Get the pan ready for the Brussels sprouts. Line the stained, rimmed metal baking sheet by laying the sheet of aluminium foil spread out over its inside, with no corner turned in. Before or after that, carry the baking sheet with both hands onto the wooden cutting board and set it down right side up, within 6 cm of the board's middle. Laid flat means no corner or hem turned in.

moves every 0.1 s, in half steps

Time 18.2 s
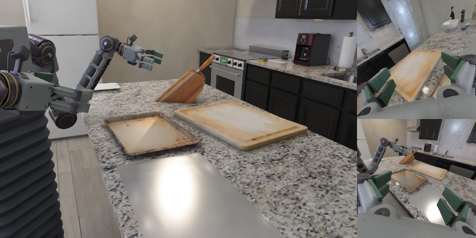C520 R438545413540524588587519455112e336593353 L477552572593530478475507403112e364615576

R498498500 L498496500
R498492500 L498492500
R496480500e502482500 L496480500e502482500
R496462500e500464500 L496462500e500464500
R496446500e502452500 L496446500e502450502
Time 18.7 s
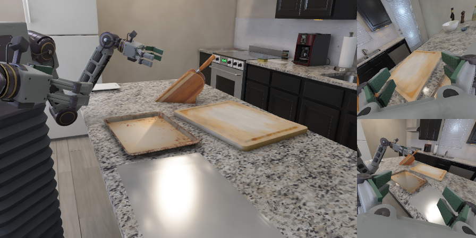C520 R438540413540524588587519455112e336590352 L477547572593531478475507403112e365612576

R496442500e508450498 L496442500e508450508
R498448500e506454500 L498448500e508454504
R498456498e502456500 L498454500e502456500
R498458498e500458502 L498458500e498456498
R496454500e500456502 L496454500e498456500
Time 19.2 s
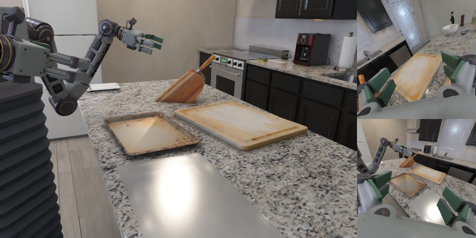C520 R438527412540524588587519455112e337577352 L477535572593531478475507403112e365599577

R496460500e498458502 L496460500e494458496
R496476500e496470504 L496476500e490470492
hold
hold
hold
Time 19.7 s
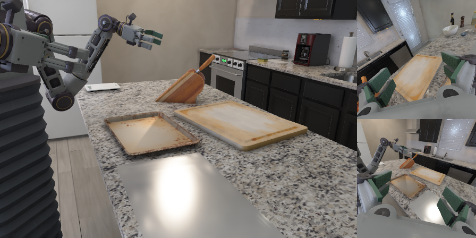C520 R438524413540524588587519455112e336571353 L477531572593531478475507403112e363593576

hold
L498494500
L500494494500502504500
L505498484497502512500
L506502466495504522500
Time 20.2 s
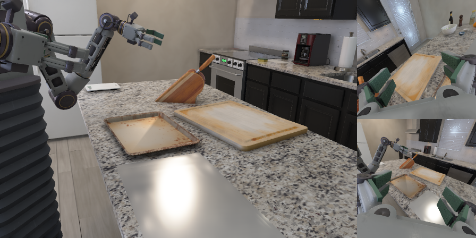C520 R438523413540524588587519455112e336571353 L478531570590536477474504404112e366592578

L504506446495506530500
L503512432496508534497
L503520426496506534500
L506528422496504534487
L508534418498504536500
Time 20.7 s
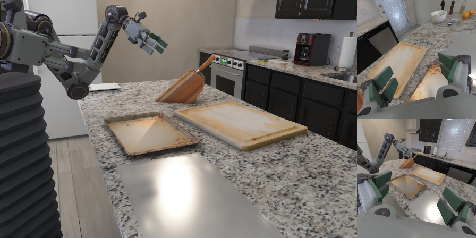C520 R438523413540524588587519455112e336571353 L480537552575560471470492405099e378583590

L508542414500504536485
L508548412501502532500
L510554412501500530486
L510556414503498528500e562464507
L508556414503496526488
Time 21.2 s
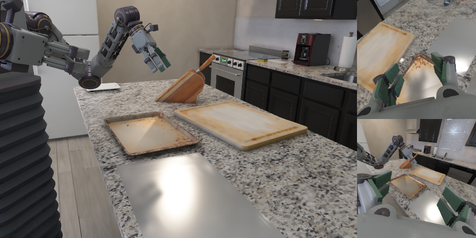C520 R438523413540524588587519455112e336571353 L483552529555579474474486404075e393572596

L508558414503496522500
L510560418503496520488
L510562418503494518500e560498463
L510562418503492516488e557512447
L508564418505490514500e551520436
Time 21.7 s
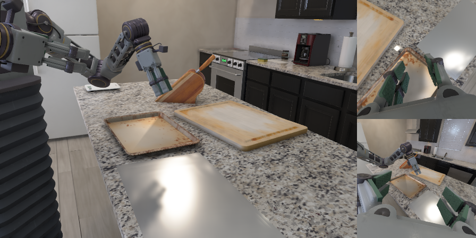C520 R438523413540524588587519455112e336571353 L486569509541589481484487402048e408568590

L508564420505488514488e545524430
L508566418503486512500e545514436
L510568420506484510487e550492452
L510568422506482508500e554476458
L509568426506480508500e550482450
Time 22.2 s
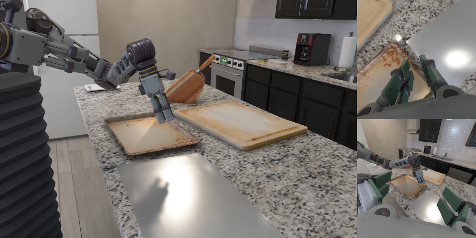C520 R438523412540524588587519455112e336571353 L489588489533594493500493400027e421568576

L509568426504478506500e547486442
L507568426504474504500e545488436
L507564430506470500500e541488432
L507556440504470498500e535488436
L504542454502474498500e528486447
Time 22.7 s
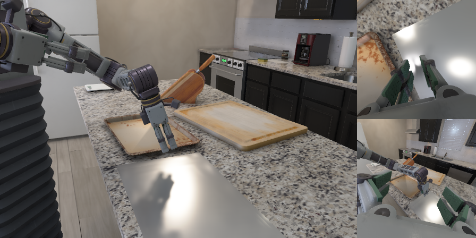C520 R438523412540524588587519455112e336571353 L492606473531595508526499403027e431565560

L501528468500478498500e522488461
L499518480500484498500e515490471
L499510488500490498500e509494480
L500500496
hold
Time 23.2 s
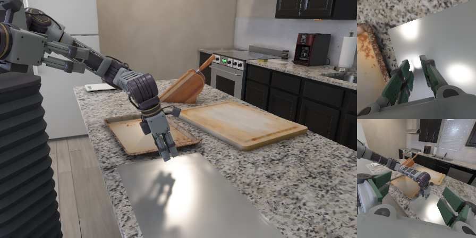C520 R438523412540524588587519455112e336571353 L492610469531594512536499407027e435563555

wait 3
L498496502
L496494502
hold
L498496502
hold
hold
L502510502
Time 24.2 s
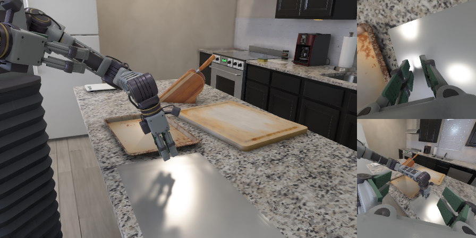C520 R438523412540524588587519455112e336571353 L492610469531594511536499407027e435563555

L504522500
L502518500
hold
hold
hold
L498500502
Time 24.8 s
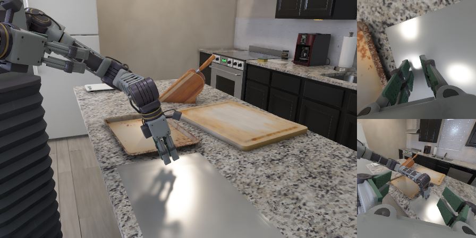C520 R438523412540524588587519455112e336571353 L493613469531594511536499407027e434563554

L498504502
L498506502
L498504502
L500504502
L500506500
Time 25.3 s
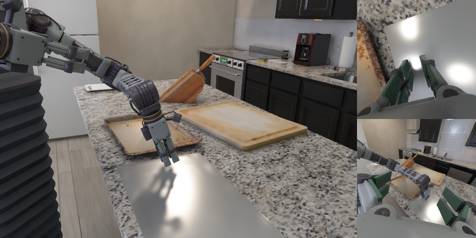C520 R438523412540524588587519455112e336571353 L493615469531594512536499407027e434564554

L498506500
L498504500
L498504502
L498506502
L498506502
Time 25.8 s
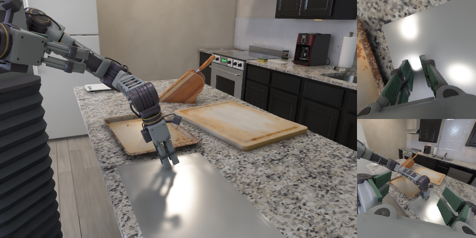C520 R437523412540524588587519455112e336571353 L493617469531594511536499407027e434564554

L498508502
hold
L498506502
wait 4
L498504502500498500500
hold
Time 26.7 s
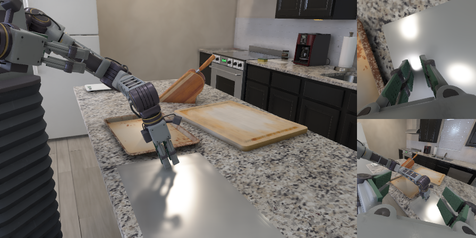C520 R437523412540524588587519455112e336571353 L493617469531594512536500407027e434564554

L498506502500500500500
hold
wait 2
L498504502500500500500
L498506502502500500500
hold
